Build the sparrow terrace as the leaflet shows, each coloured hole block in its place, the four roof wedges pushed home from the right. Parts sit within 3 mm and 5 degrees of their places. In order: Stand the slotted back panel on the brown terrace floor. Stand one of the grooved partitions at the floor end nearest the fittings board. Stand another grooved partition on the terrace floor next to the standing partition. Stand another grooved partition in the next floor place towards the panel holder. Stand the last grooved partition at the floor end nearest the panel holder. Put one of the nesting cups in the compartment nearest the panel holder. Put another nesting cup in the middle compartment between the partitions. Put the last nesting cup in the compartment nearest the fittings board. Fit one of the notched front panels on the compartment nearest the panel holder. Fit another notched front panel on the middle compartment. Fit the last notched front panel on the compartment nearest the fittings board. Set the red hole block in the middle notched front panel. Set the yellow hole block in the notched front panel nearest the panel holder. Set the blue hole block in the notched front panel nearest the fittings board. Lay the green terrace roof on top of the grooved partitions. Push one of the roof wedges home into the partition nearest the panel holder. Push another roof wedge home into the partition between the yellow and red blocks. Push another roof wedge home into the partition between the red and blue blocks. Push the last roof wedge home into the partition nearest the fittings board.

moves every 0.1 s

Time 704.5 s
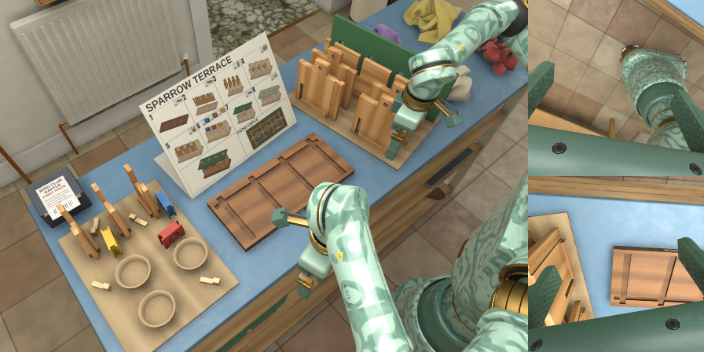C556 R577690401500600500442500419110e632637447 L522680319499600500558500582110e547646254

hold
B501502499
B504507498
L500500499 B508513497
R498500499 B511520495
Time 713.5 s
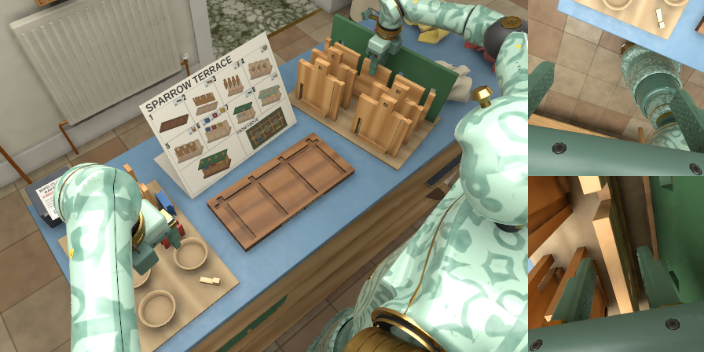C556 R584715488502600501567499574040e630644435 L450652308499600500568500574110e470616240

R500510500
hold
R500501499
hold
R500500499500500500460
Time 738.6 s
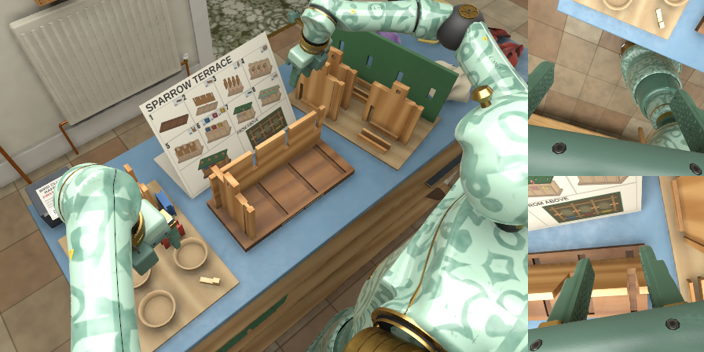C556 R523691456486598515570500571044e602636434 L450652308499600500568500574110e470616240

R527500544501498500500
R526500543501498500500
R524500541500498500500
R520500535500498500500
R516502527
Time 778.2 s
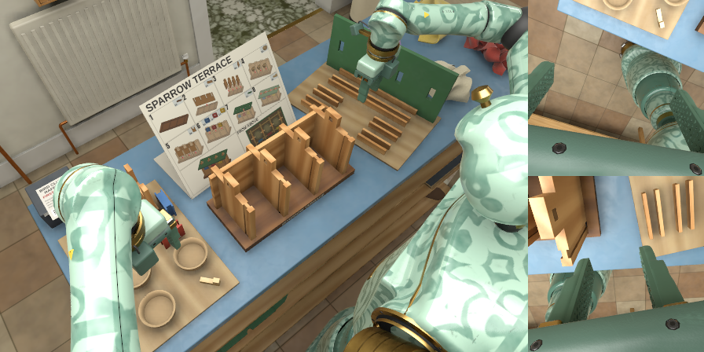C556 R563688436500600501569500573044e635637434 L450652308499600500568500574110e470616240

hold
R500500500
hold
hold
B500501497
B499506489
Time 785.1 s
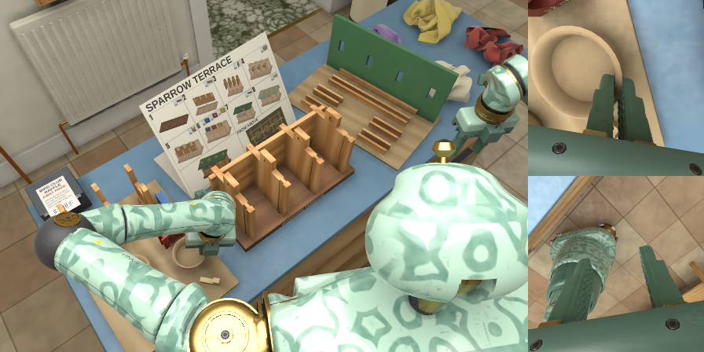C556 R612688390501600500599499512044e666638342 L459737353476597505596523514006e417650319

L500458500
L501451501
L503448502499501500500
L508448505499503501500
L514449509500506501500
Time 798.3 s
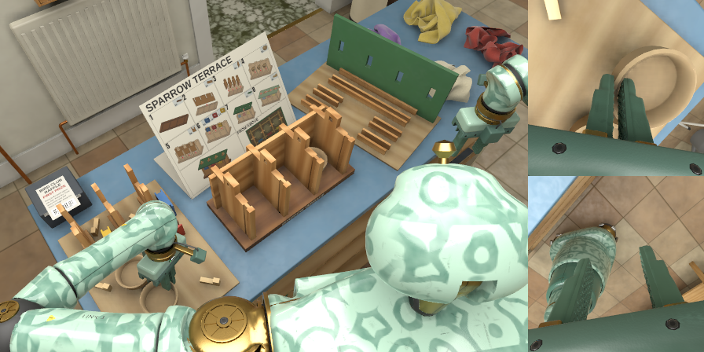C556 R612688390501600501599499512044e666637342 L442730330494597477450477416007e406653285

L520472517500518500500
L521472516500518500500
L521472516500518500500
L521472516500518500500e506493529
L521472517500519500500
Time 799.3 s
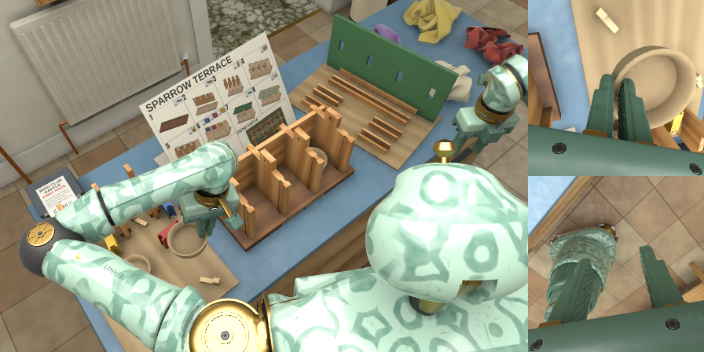C556 R612688390501600500599499512044e666637342 L465700348480597486408477467007e415646315

L522475517500518499500
L523477518500518499500
L524479519500518500500
L524481519500518500500
L525483520501518500500
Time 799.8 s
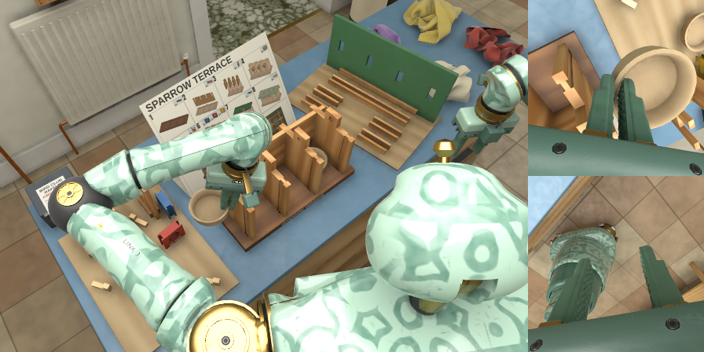C556 R612688390501600501599499512044e666637342 L478688358477597493403477500007e425639329

L526486520501519500500
L528488521500519499500e523491522
L528491522500518499500e525492521
L529493522501518500500e526498521
L530496523501518500500e526502520
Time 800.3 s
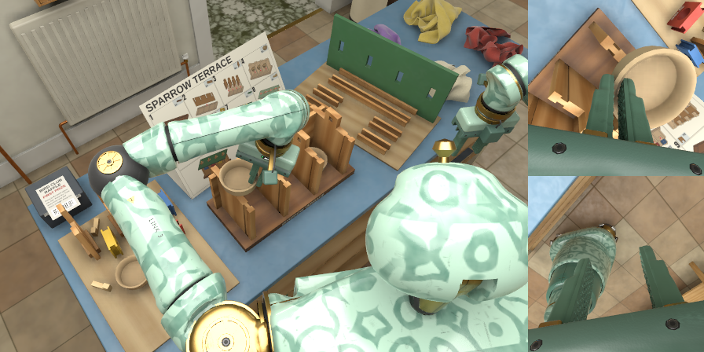C556 R612688390501600501599499512044e666637342 L494683370476597501409477534007e438635342

L530498523500518500500e528502519
L531499524500518499500e528502517
L531500524501519499500e530509517
L531501524501519500500
L531502524501518500500
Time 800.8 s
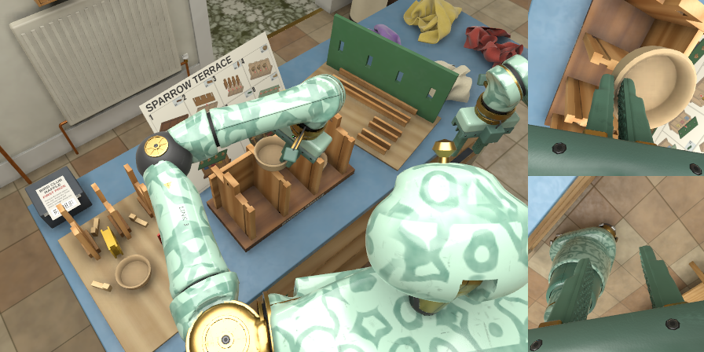C556 R612688390501600501599499512044e666637342 L511683383477597509426477563007e455639351

L530509523501517499500e527514511
L527517520501516499500
L518523514501511500500
L509526507501505500500
L503523503
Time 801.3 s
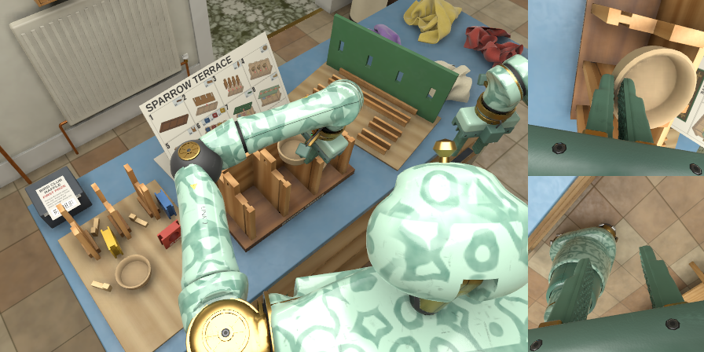C556 R612688390501600500599499512044e666637342 L521693391480597513440477576007e466649355

L500517500
L499508499
hold
hold
L498508502500501500500
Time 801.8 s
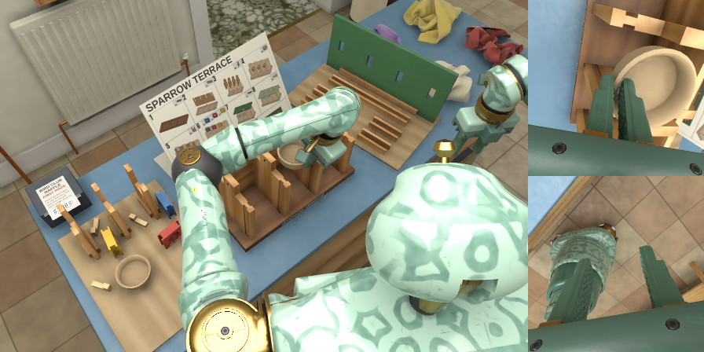C556 R612688390501600500599499512044e666637342 L521697391480597514440477576007e466653355

L496517505
L494525507
L494529508
L494531508
L493532508
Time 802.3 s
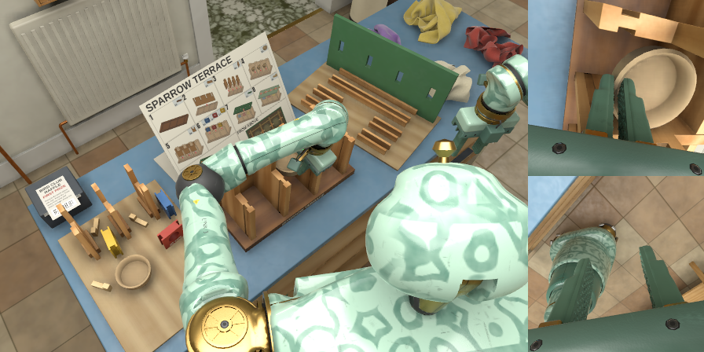C556 R612688390501600500599499512044e666637342 L518712395480597513440477577007e466665353

L494532507
L495532505
L497531503e503525491
L498530502
L498528502
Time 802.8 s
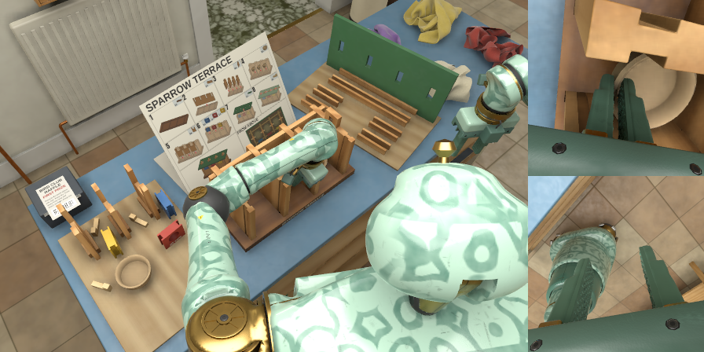C556 R612688390501600501599499512044e666637342 L516729398480597513440477577007e468678349

L498524501
L499518500
L500512500
L500506500
L500502500
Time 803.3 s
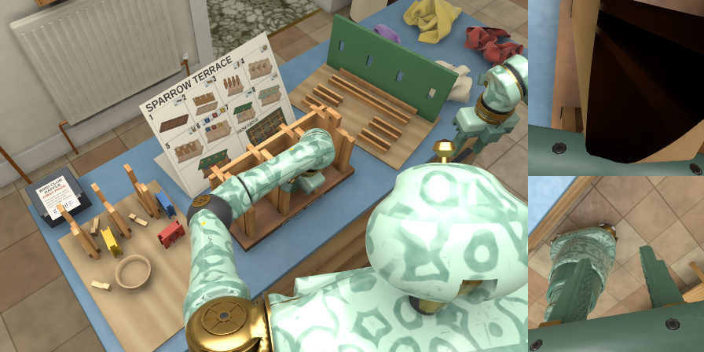C556 R612688390501600501599499512044e666637342 L516736398480597514440477577007e469683347

hold
hold
L500501499
L500503499500500500513
hold
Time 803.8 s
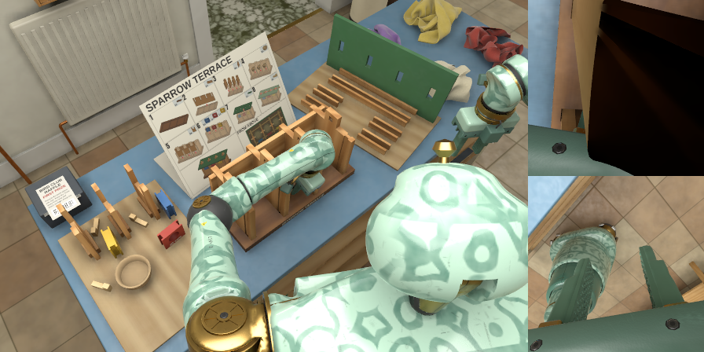C556 R612688390501600500599499512044e666637342 L516738398480597514440477577020e469683346

hold
L500500500
L500498500
L501491498
L502482496
L504474494
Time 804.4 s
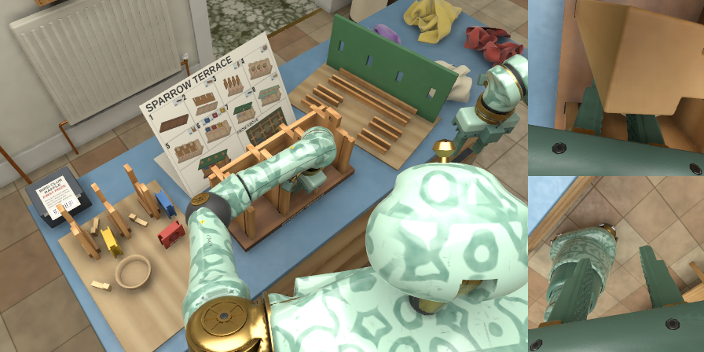C556 R612688390501600500599499512044e666637342 L516732397480597514440477577020e468682347

L506469492
L508463490
L510459488
L510459487
L509463488
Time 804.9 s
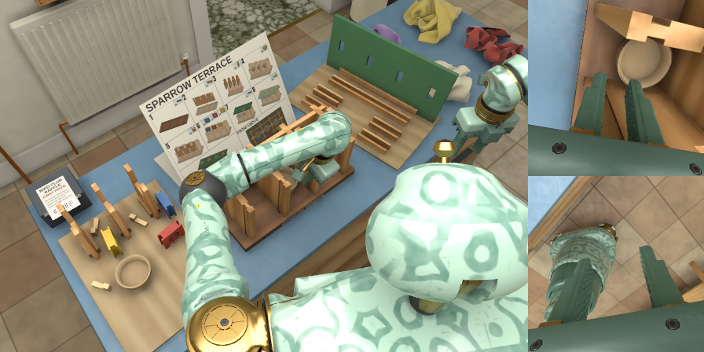C556 R612688390501600500599499512044e666637342 L521712391480597514440476577020e467669352

L507469490
L506475492
L504482494
L503487496
hold
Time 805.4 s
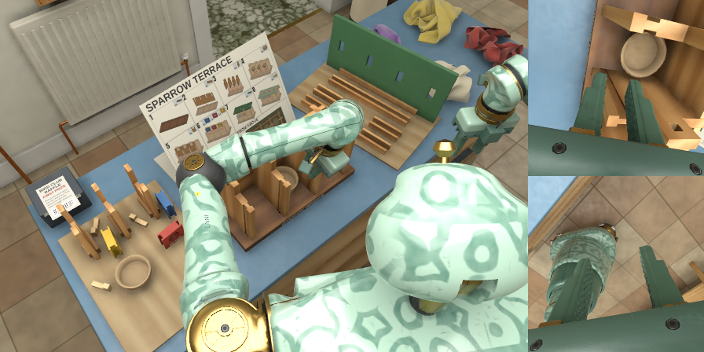C556 R612688390501600500599499512044e666637342 L524702388480597514440477577020e467658354

L500498499
hold
hold
L490496494500498500506
L479492488500496500500
L467490483500494500500
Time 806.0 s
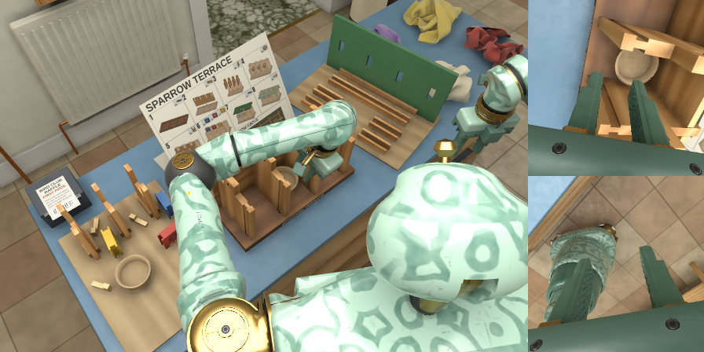C556 R612688390501600500599499512044e666637342 L518700385480597513437477574026e463655354

L458489479500492500500e460488486
L454488476499491500500e455488481
L452487474499491500500
L451489474499491500500
L451491474499490500500
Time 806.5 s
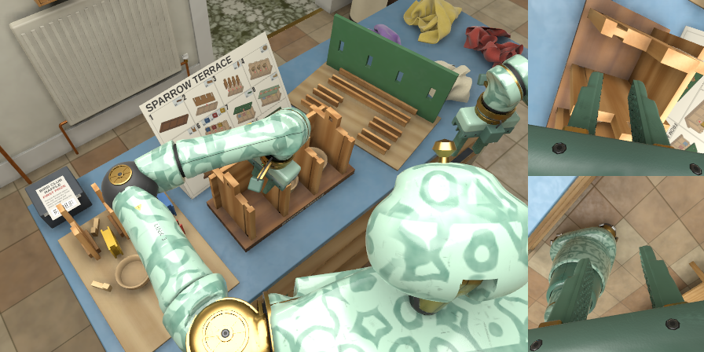C556 R612688390501600500599499512044e666637342 L492694373479597510426477563026e439648343

L451496473499490501500
L450501474500490501500
L451507474500490500500
L452513474499490500500
L454519475499490500500
